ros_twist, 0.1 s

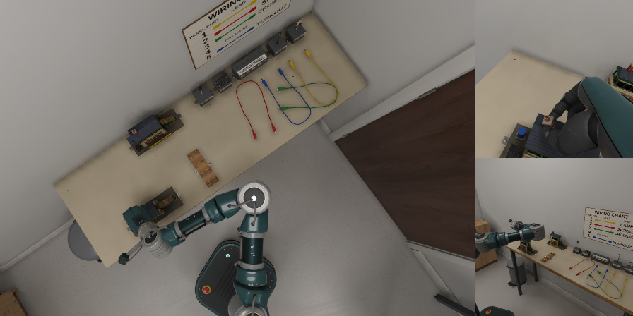R 531 -160 154, 20 32 -93, 91 -40 6, 0, tips 16 37 123, 16 58 124, 7 45 63, -10 43 56, -22 42 51. Base. Camera 276 -451 1277, 6 -9 -99, -84 -54 0

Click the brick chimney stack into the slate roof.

twist: {linear: {x: -0.005, y: -0.005, z: 0.036}, angular: {x: 0.09, y: -0.04, z: 0.00}}
gripper: {position: 0.000}
thumb: {thumb_x: 0.000, thumb_y: 0.000, thumb_z: 0.000}
index: {index_x: 0.000, index_y: 0.000, index_z: 0.000}
middle: {middle_x: 0.000, middle_y: 0.000, middle_z: 0.000}
ring: {ring_x: 0.000, ring_y: 0.000, ring_z: 0.000}
little: {little_x: 0.000, little_y: 0.000, little_z: 0.000}
cmd_vel: {linear: {x: 0.000, y: 0.000}, angular: {z: 0.00}}
